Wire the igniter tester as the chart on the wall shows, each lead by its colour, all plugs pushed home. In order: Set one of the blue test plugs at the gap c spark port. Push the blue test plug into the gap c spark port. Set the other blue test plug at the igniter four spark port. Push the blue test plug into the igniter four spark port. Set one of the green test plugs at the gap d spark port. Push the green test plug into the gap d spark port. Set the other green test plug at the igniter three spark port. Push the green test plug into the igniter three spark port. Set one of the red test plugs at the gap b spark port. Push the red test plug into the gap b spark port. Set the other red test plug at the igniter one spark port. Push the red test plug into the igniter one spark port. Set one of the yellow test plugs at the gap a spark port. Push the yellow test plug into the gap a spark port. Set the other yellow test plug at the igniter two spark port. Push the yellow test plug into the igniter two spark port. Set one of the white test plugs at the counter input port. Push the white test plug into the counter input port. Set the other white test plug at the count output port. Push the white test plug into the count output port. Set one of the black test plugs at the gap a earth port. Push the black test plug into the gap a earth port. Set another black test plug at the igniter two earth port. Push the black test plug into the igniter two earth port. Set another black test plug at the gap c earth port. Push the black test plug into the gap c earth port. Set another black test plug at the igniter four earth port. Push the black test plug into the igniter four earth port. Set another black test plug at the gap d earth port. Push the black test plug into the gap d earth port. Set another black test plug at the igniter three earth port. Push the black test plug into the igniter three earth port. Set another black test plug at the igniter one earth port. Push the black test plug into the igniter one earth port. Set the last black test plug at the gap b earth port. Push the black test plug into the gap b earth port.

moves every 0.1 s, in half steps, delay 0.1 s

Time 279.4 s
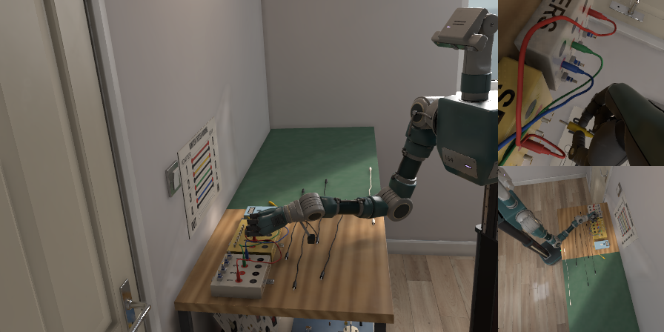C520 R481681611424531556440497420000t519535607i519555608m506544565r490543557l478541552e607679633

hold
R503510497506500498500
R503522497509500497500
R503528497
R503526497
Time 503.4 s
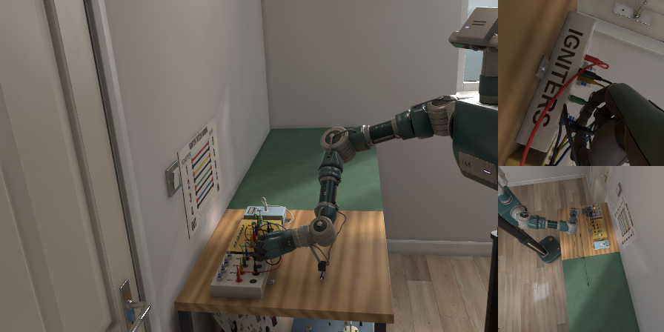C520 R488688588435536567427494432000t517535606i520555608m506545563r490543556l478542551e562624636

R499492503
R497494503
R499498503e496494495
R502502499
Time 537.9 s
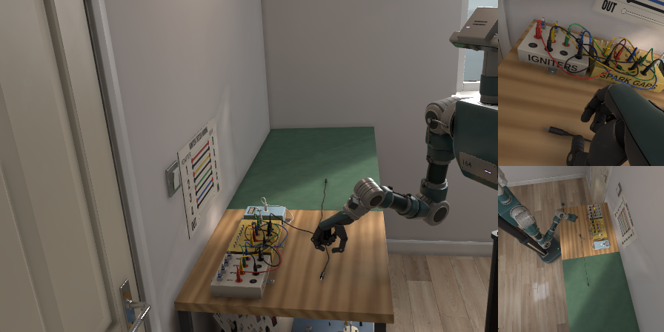C520 R542690578484594470411499546010t518529607i517565608m506544575r490540566l479539559e635681624

hold
hold
hold
R495516491500494500500
R486532484500490500500
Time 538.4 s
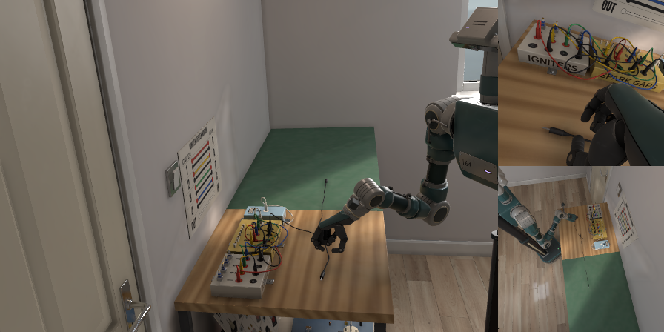C520 R541690578484594470411499545010t518529607i517565608m506544575r490540566l479539559e635681624

R483544483500486500500
R484544485500486500500
R489544487500488500500
R491538488500490500500
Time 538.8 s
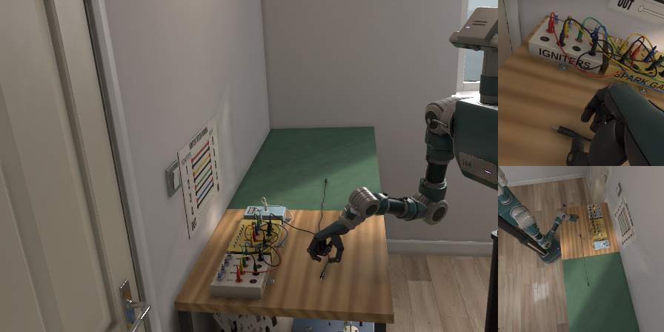C520 R538699575487594468407500537010t518529607i517565608m506544575r490540566l479539559e634681625

R495532491
R496526495
R499520496
R501516497
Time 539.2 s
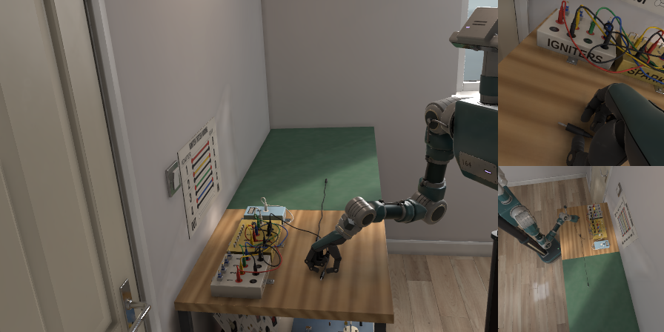C520 R536707574489594468406500533010t518529607i517565608m506544575r490540566l479539559e634681625

hold
hold
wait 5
R504502499t500504500i501495500
hold
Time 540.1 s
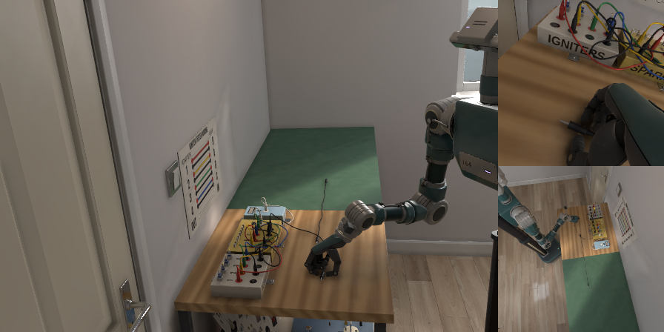C520 R536708574489594468406500533010t518529607i518565608m506544575r490540566l479539559e634681625

Ri501495500
Rt499503500i500495500
Ri500495500
Rt499502500i500495500
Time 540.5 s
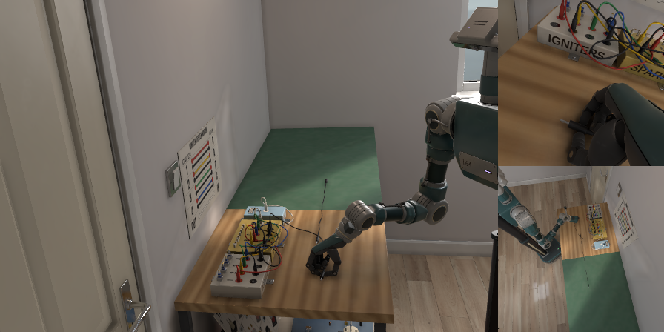C520 R536708574489594468406500533002t518534606i518558608m506544575r490540566l479539559e634681625

Rt500499500i500499500
Rt500501499i500498499m500500499r500500499
Rt501503497i501496497m500500497r500500497l501500498
Rt501505497i501495497
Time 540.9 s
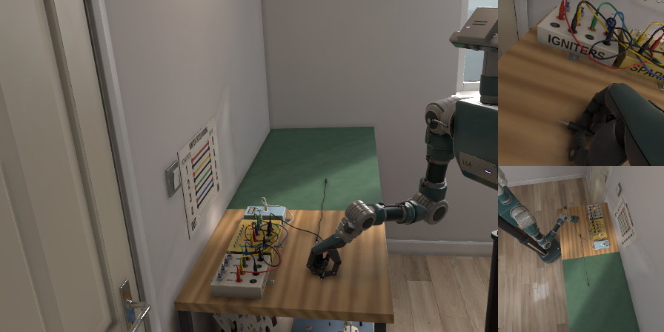C520 R536708574489594468406500533001t518534606i519556608m506544574r490540565l479539559e634681625

R502500499m500500497r500500497l501501497
Rt500503499i501496499m500500497r500500497
Rt499501500i500498500m500500497l500500498
Rm500500497r500500497l500500498
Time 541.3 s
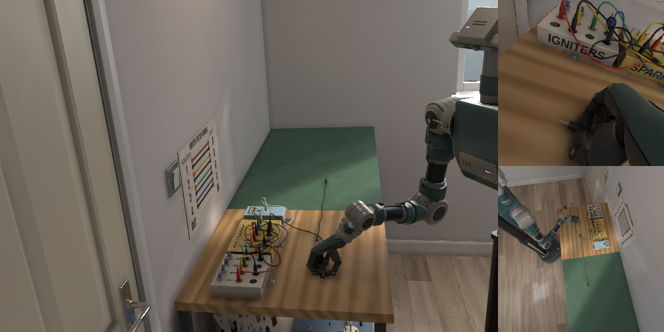C520 R536708574489594468406500533000t518535606i519556607m507544570r490540561l479540556e634681625

Rm500500497r500501498
R501496497t501503499i501496498m500500497r500501498l500501498
R502486499t501504498i501495497m500500497r500501498l500501498
R501474497i501495498m500500497r500501498
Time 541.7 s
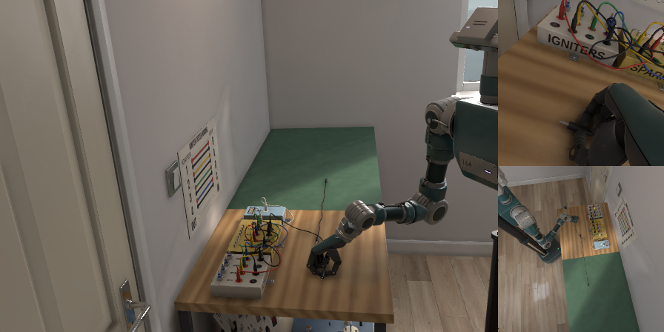C520 R536707574489594468406500533000t518535606i519556608m507544566r490541559l479540554e634681625

R501462497502500499500t500502499i500497499m500501498
R499452498508496499500
R497440497519490495500m500500501
R492436496530486493500m500500501
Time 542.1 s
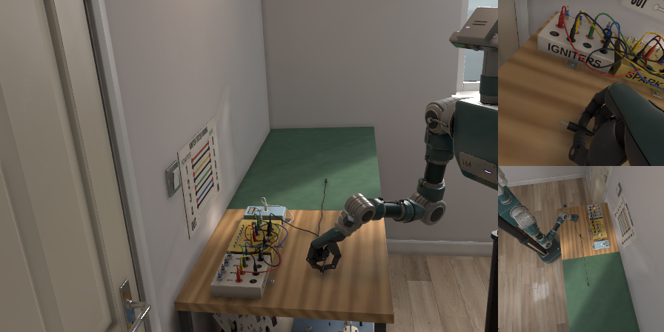C520 R536698574491596474405499531000t518535606i519556608m507544564r490542558l479541553e628681624

R490438495533484492500t500503499i501496498
R490442495535484491500t500504498i501496497l500501499
R487446494536484493500t500503499i501496498
R483450494536482493500i500497498m500500499
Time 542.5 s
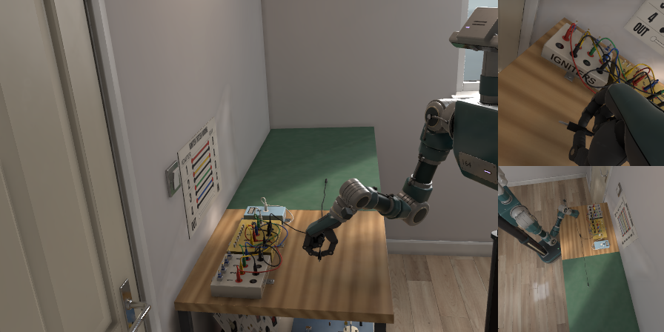C520 R534687574498600494402499521000t518535606i519555608m507544565r490542557l478541552e611678621

R478454493536482493500
R474460493537484495500l500500501
R470466494535484497500m500500501
R466472494536484499500e436464494
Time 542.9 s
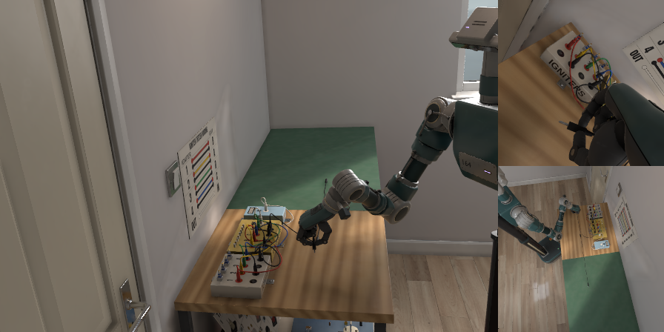C520 R528678574501598520400499509000t518534606i519555608m507544564r490542557l478542552e596671617

R464478494536482499500
R460482496536482499500
R461486498535484502500
R459490498536484504500
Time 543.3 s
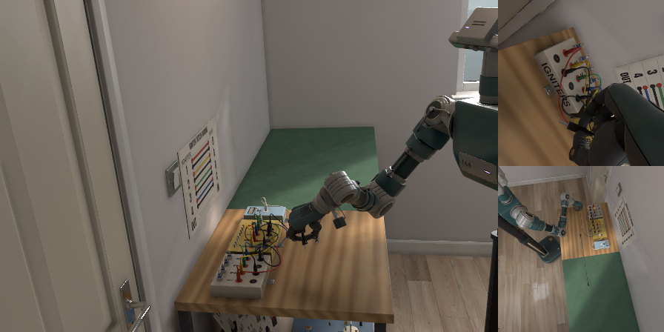C520 R520673574498589545400500497001t518534606i519555608m507544565r490542557l478542553e585664616

R460494500536484504500
R458496501536482506500
R458498501534482506500
R456500503535484508500
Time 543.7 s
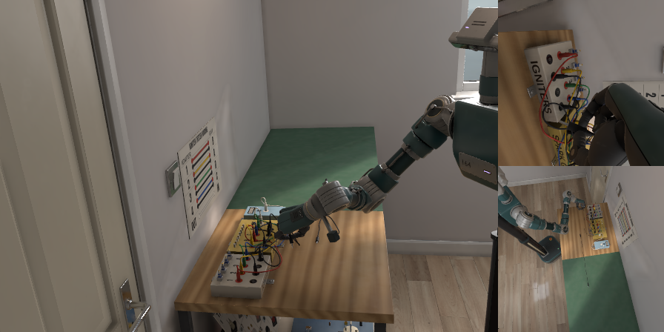C520 R510672575489574566401500485001t518534606i519555608m507544565r490542557l478542553e579659615

R455500506533484509500
R453502505534482511500t501504498
R451506506535482513500t501503498
R449510506533484513500t501504498i501496498m500500499r499501499l501500499
